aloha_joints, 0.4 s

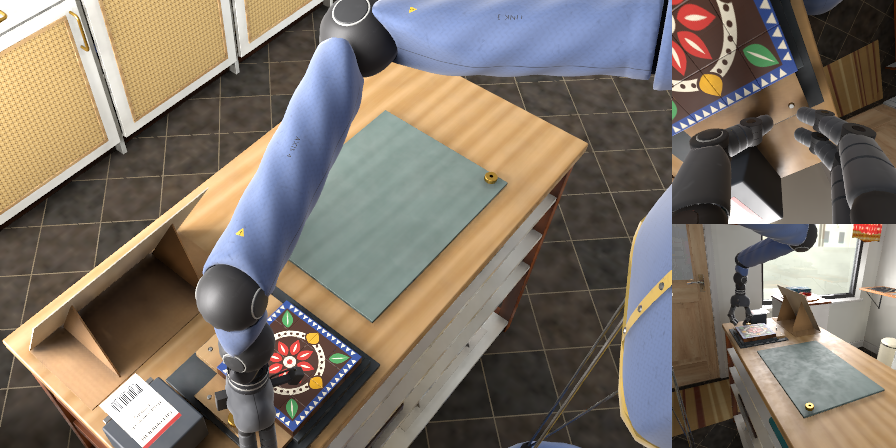R joints 79 3 -104 89 -68 -11 47, 655 227 50, 2 13 -99, -62 78 9, 29, tips 0 -26 176, 15 26 178, -15 25 178. Torso joints 873. Base. Camera 396 609 1189, 18 -58 -79, -95 -31 1
[1.379, 0.049, -1.824, 1.558, -1.179, -0.199, 0.817, 0.19, 0.000, -0.026, 0.176, 0.015, 0.026, 0.178, -0.015, 0.025, 0.178, 0.873, 0.000, 0.000, 0.000]

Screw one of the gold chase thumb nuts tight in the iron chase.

[1.391, 0.041, -1.825, 1.459, -1.162, -0.145, 0.734, 0.20, 0.000, -0.027, 0.176, 0.015, 0.025, 0.178, -0.015, 0.025, 0.178, 0.874, 0.000, 0.000, 0.000]
